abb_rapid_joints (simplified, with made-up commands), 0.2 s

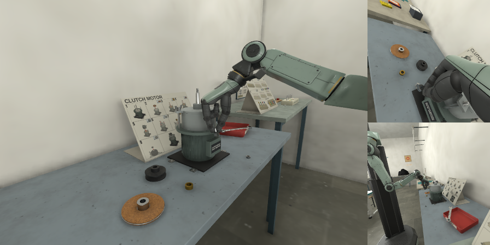R joints -75 8 108 21 -86 -32, 129 513 172, 0 0 -100, -36 93 0, 0, tips 20 48 148, 22 66 150, 8 54 77, -13 51 69. Torso joints 705. Base. Camera -434 366 337, 88 42 -24, 42 -91 -4
MoveAbsJ [-74.8,8.5,108.2,20.7,-85.5,-32.0], v10, fine, tool0;
g_MoveTo 0.0;
Set_thumb [19.7,47.8,148.4];
Set_index [22.0,66.4,150.1];
Set_middle [8.2,54.1,77.1];
Set_ring [-13.4,50.7,69.1];
Set_torso [704.9];
Set_base [0.0,0.0,0.0];

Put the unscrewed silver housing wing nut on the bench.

MoveAbsJ [-77.0,5.2,103.3,21.3,-78.1,-35.1], v300, fine, tool0;
Set_thumb [20.7,57.3,145.5];
Set_index [23.5,56.4,146.6];
Set_middle [8.2,54.0,76.5];
Set_ring [-13.3,51.1,68.6];
